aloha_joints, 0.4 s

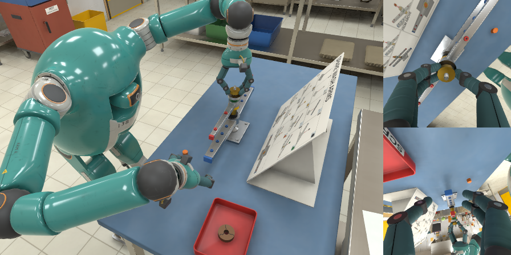R joints 71 75 -31 97 123 -79 -136, 504 -193 113, -4 72 -70, -99 8 15, 58, tips 0 -38 146, 12 37 146, -12 37 147. L joints 124 59 -71 95 -73 100 -84, 502 117 179, 1 0 -100, -86 -50 -1, 24, tips 0 21 145, 12 -19 146, -12 -21 146. Torso joints 399. Base. Camera 716 -601 663, -35 67 -66, 90 44 -4
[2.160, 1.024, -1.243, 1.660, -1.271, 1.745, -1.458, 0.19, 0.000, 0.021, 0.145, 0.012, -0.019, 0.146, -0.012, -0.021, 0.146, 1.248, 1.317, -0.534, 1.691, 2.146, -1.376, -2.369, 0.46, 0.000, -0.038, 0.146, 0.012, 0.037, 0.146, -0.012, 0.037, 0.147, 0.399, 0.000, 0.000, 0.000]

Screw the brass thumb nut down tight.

[2.098, 1.003, -1.147, 1.655, -1.317, 1.807, -2.406, 0.07, 0.000, 0.009, 0.141, 0.012, -0.011, 0.143, -0.012, -0.012, 0.143, 1.248, 1.316, -0.535, 1.690, 2.145, -1.376, -2.369, 0.46, 0.000, -0.038, 0.146, 0.012, 0.037, 0.147, -0.012, 0.037, 0.146, 0.398, 0.000, 0.000, 0.000]
